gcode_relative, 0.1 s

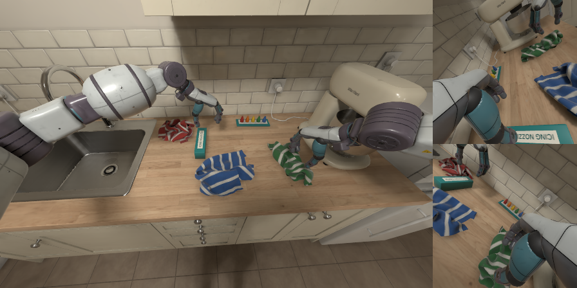R 522 -360 1029, 0 1 -100, 98 17 0, 57, tips 21 19 154, 30 97 154, 6 96 154. L 752 -14 1043, 1 0 -100, -30 95 0, 76, tips 21 -10 153, 30 -106 155, 6 -106 154. Base. Head -5 45. Camera 195 -7 1448, 70 -6 -71, -9 -100 0

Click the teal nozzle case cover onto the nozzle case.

T2 G91 G1 X-4.5 Y8.6 Z-1.7 A0.0 B0.2 C-3.6 S76.3
